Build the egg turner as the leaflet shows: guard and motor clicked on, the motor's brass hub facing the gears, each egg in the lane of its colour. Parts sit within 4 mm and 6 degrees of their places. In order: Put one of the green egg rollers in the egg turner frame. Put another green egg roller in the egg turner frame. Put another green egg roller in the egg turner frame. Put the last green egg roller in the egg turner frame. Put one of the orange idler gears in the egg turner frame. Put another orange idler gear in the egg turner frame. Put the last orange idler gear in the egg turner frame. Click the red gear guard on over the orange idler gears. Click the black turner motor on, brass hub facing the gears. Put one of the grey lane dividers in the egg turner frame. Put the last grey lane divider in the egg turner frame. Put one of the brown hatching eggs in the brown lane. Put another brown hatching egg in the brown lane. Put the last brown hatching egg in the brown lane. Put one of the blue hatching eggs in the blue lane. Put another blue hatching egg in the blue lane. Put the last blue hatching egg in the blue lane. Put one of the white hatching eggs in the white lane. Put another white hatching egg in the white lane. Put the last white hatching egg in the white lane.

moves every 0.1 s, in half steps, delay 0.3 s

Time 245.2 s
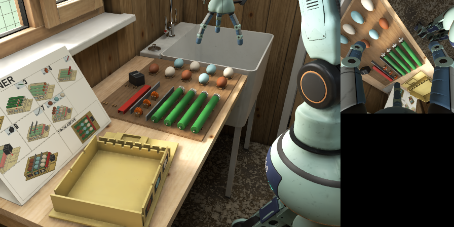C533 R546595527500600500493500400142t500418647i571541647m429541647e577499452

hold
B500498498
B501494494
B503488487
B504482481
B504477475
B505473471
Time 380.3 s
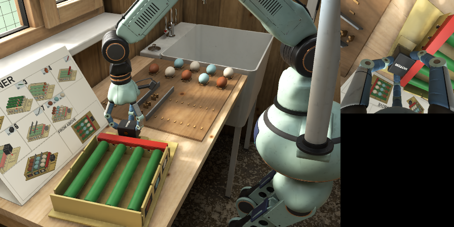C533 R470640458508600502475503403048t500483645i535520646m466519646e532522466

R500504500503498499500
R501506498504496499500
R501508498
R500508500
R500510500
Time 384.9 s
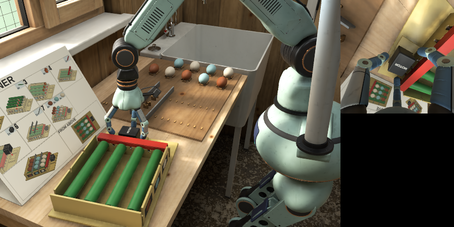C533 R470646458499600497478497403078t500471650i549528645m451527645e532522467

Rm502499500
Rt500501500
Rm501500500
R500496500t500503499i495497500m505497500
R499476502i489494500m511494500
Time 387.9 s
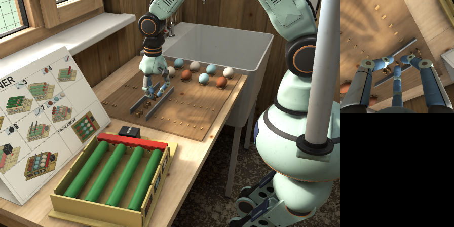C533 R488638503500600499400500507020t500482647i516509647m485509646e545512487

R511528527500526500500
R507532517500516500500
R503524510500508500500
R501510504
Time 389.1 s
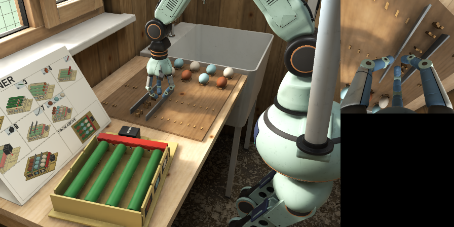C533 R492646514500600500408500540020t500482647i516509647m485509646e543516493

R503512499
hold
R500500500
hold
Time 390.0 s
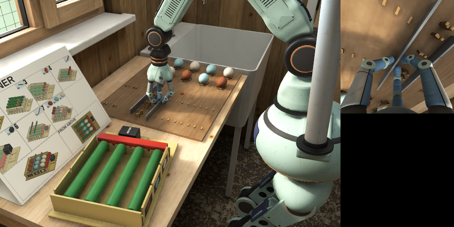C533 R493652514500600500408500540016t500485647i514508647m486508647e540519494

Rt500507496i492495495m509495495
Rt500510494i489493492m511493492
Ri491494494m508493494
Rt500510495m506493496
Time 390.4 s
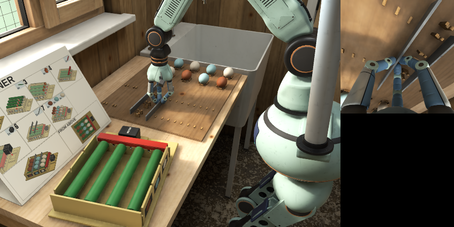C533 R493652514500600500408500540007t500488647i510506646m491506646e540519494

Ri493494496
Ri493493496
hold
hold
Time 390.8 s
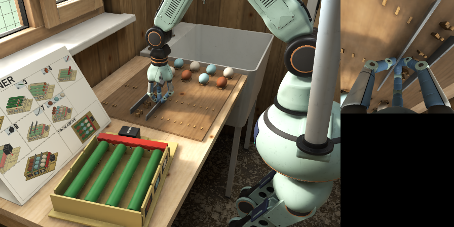C533 R493652514500600500408500540003t500489646i507505644m494506645e540519494

Ri494493496m505492496
R500498500
R500492500
R500484500i492494494m509494494
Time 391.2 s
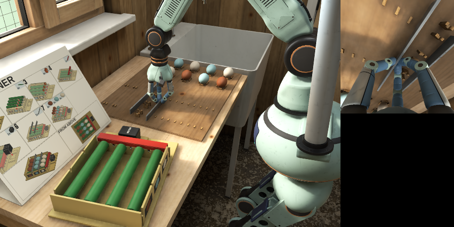C533 R493652514500600500408500540003t500489646i507505645m493505645e540519494

R500474500
R500470500
R500480500
hold
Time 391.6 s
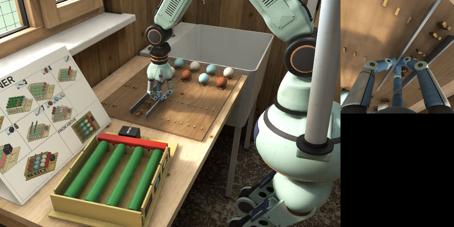C533 R493650514500600500408500540002t500489646i507505645m494505645e541518494

hold
hold
R494474481499508497500i492494495m507493495
R489450458499516497500
R482450430500524500500
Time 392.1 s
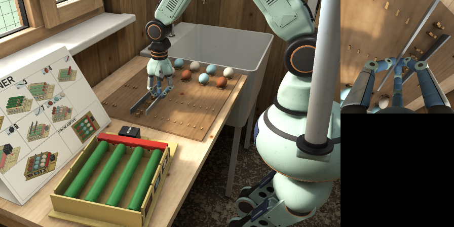C533 R493646514500600500408500540002t500489646i507505645m494505644e543516493

R476464407498532499500
R472476394496538499500
R474486395498538499500
R474492395498538499500
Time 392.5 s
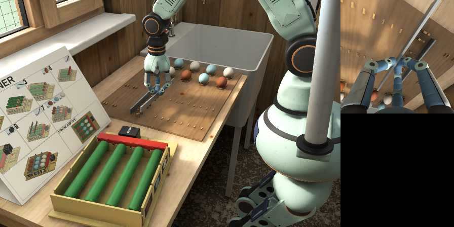C533 R490639506501600500413501550002t500489646i507505645m494505644e546512488

R472494394496540501500
R473496397496538501500
R472496393496540499500
R472494394496538499500
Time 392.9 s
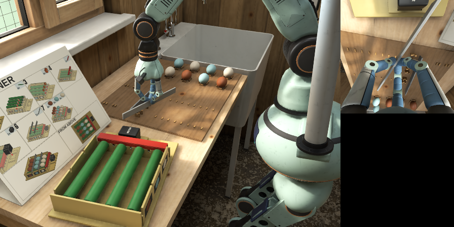C533 R484635482501600499431502572002t500489646i507505645m494505644e545511478

R472494394497538501500
R474496395497538501500
R474496395496540499500
R474496395496540499500
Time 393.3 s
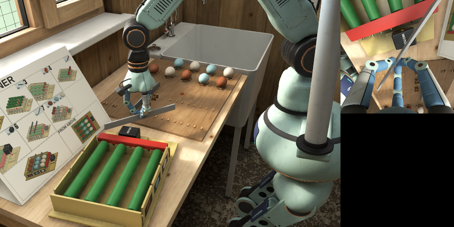C533 R478634459501600497454503589002t500489646i507505645m494505644e542513469

R474496395497538501500
R472496393497538501500
R472498394496538501500
R473502401496536499500
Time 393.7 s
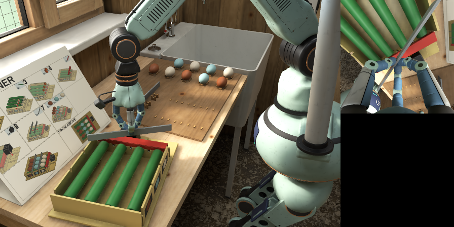C533 R472633437500600495482505598002t500489646i507505645m494505644e538516459

R477504409498534499500
R482512426497528501500
R486516449497518501500
R492512474498510499500
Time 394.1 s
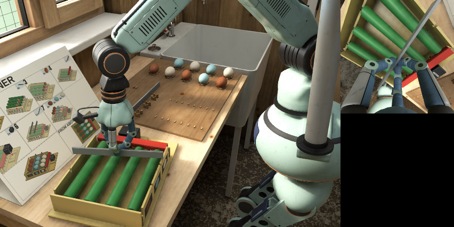C533 R466633414498600494510506599002t500489646i507505645m494505644e534523448

R497504490
hold
R500500500499500502500
hold
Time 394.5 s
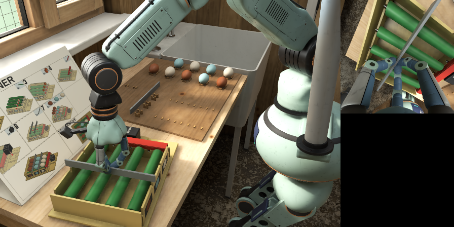C533 R463635402498600494525507597002t500489646i507505645m494505644e531529441

hold
R499508502498498499500
R501514503497498501500
R501512503
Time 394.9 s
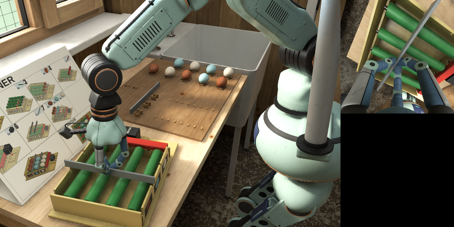C533 R463635401497600493526507596002t500489646i507505645m494505644e532529441

R499506502i493493495m507492495
hold
R501502503
R501500504i492494495m508494495
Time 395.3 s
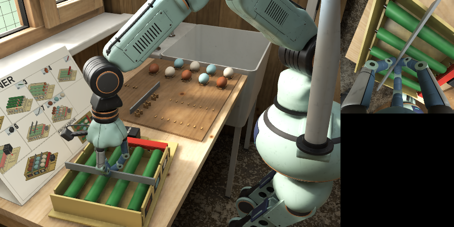C533 R463637402497600492525509597002t500489646i507505645m494505644e531529441

R501500504
R499504502
R500508500
R501510498
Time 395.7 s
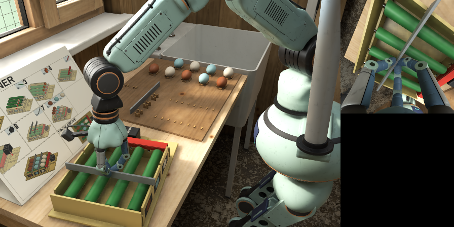C533 R463638402497600492525509597002t500489646i507505645m494505645e531529442

R501510498
R501510498
hold
hold
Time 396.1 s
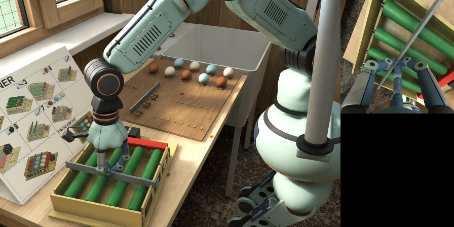C533 R463639402497600492525509597002t500489646i507505645m494505645e531530441

R499506497
R499502496
hold
R499502497
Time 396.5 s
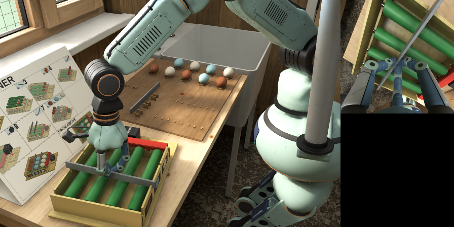C533 R463639402496600492525509597002t500489646i506506644m494506644e531530441

R498500499
hold
R500502500
R500504500
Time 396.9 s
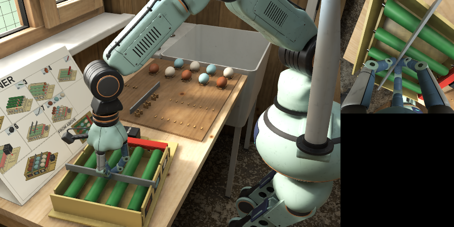C533 R463639402497600492525508597002t500489646i506506645m494506645e530530441

R501504503
R501504503
hold
hold
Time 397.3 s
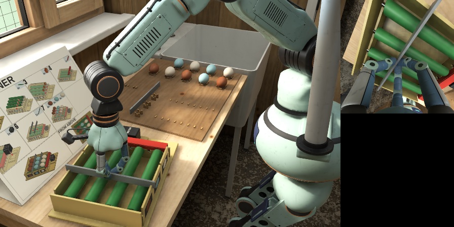C533 R463640402497600492525509597002t500489646i506506645m494506645e530530441

Rt500507497i494495496m506495496
Rt500502499i498498499m502498499
Rt500499500i501501500m499501500
Rt500497500i503502500m497502500
Rt500496500i504502500m496502500
hold
Ri503501501m496501501
Rt500498500i504501501m496501501
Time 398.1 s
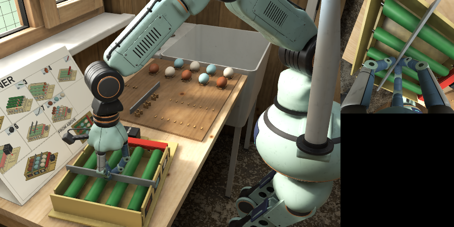C533 R463640402497600492525509597006t500487646i508507645m493507645e530530441

Ri504501501m496501501
Rm497501501
Rt500499500i502500501m498500501
Rm498500501
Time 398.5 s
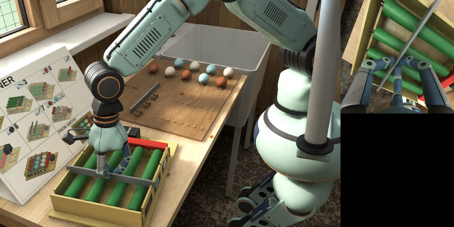C533 R463640402497600492525509597015t500483646i513509646m488509645e530530441

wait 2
R499476502500498500500
R500454511500496500500
R505458544500486500500
R510478580503474499500
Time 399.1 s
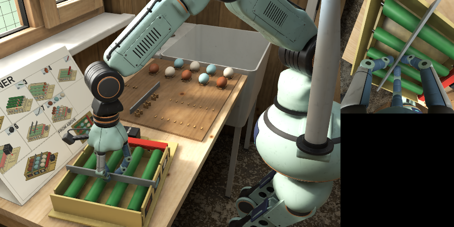C533 R463640402497600492525509597019t500482646i515509647m485509647e530530441

R509488599502466501500
R510494603502464501500
R511496606502464501500
R512498604504466501500
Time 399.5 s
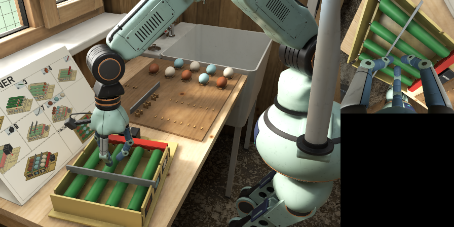C533 R464633411497600492514508599019t500482646i515509647m485509647e533524447

R510498603504466499500
R509500605504464499500
R511500606502464501500
R512500604502466501500
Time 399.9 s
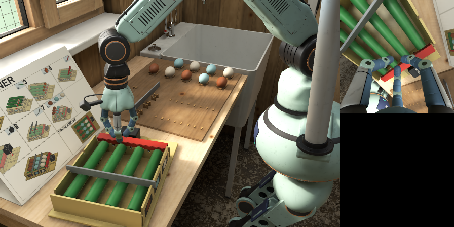C533 R467632437498600493485506599019t500482646i515509647m485509647e537518460

R511498606504466501500
R510498603504464499500
R510500603504464499500
R510500603504466501500
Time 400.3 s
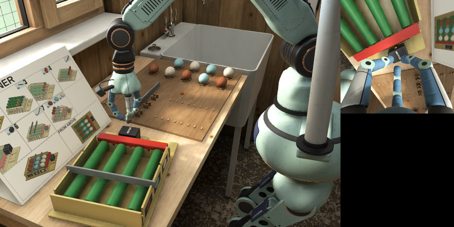C533 R469632457500600494462505592020t500482646i515509647m485509647e538516468

R512500604504466501500
R512500604504464501500
R510502603502464501500
R511506601503466499500
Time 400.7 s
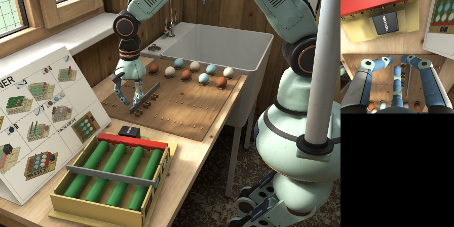C533 R472631483500600496437503577020t500482646i515509647m485509647e540515479

R511516601504466499500
R510526593504468501500
R507536575502474501500
R506544561502480501500
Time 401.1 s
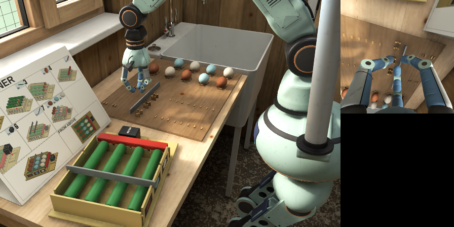C533 R474632502501600498421502561020t500482646i515509647m485509647e541516486

R504548537502488501500
R503546520502494501500
R502528507
R499512502
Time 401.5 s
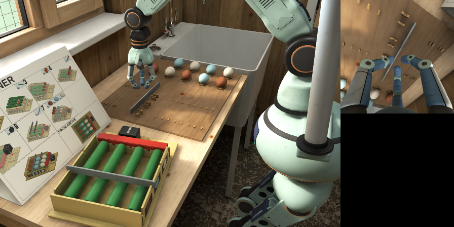C533 R476639520501600499410501544020t500482646i515509647m485509647e538521495

hold
R500500500
hold
hold
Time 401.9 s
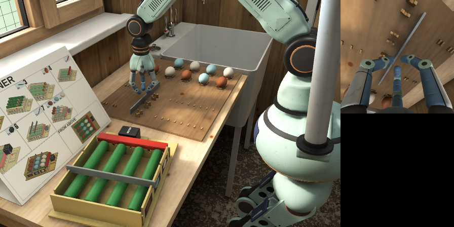C533 R476646522500600499409501541020t500482646i515509647m485509647e535525497

R500516500
R500530500500498500500
R500532500
R499522502
R500512500
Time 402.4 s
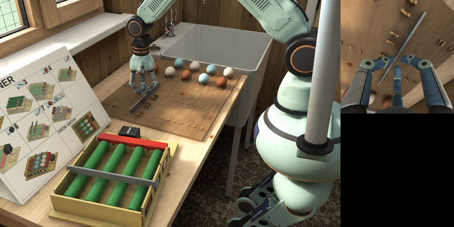C533 R476647523500600500409500541020t500482646i515509647m485509647e535525497

hold
hold
hold
Rt500504500i495497500m505497500
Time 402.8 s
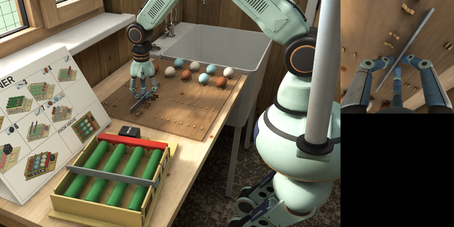C533 R476652523500600500409501541020t500482646i515509647m485509647e533528498

hold
Rt500504501i495497500m505497500
Rt500504500i496498499m504498499
Rt500501500
Rt500504497i493496496m507496496
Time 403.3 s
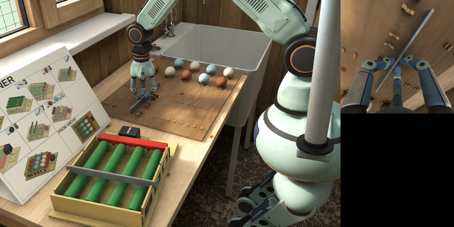C533 R476652523500600500409501541011t500486646i512507647m488507647e533528498

Rt500508495i489493493m511493493
Rt500509495i489493493m511493493
hold
hold
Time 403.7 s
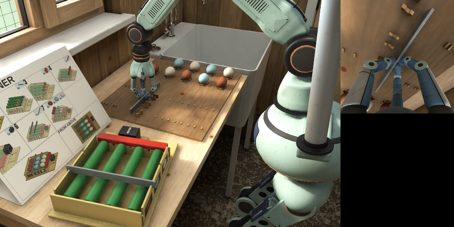C533 R476652523500600500409501541004t500487646i507505645m493505645e533528498

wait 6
R500496500
R500488500
R500478500
R500472500
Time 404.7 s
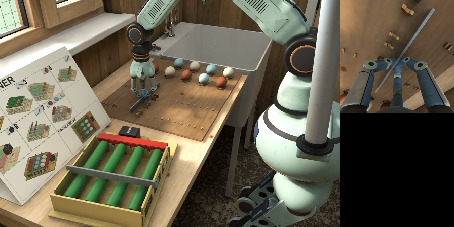C533 R476652523500600500409501541002t500488646i506504645m494504645e533528498

R500476500
R500488500
hold
R500500500
